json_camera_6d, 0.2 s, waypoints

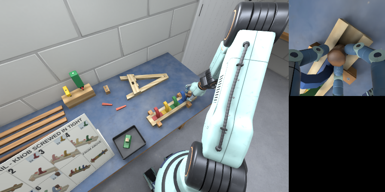R 304 -6 877, -18 34 92, 54 82 -20, 32, tips 0 -24 146, 21 11 146, -20 15 146. Base. Camera 760, 0 -58 -82
{"arm": {"position": [0.304, -0.006, 0.877], "rotation": [0.824, -0.459, 0.331, 0.537, 0.819, -0.201], "gripper": 0.032, "thumb": [0.000, -0.024, 0.146], "index": [0.021, 0.011, 0.146], "middle": [-0.020, 0.015, 0.146]}, "base": [0.000, 0.000, 0.000]}

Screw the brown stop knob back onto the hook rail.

{"arm": {"position": [0.303, -0.008, 0.877], "rotation": [0.707, -0.577, 0.409, 0.668, 0.735, -0.119], "gripper": 0.038, "thumb": [0.000, -0.028, 0.146], "index": [0.023, 0.012, 0.146], "middle": [-0.023, 0.017, 0.146]}, "base": [0.000, 0.000, 0.000]}
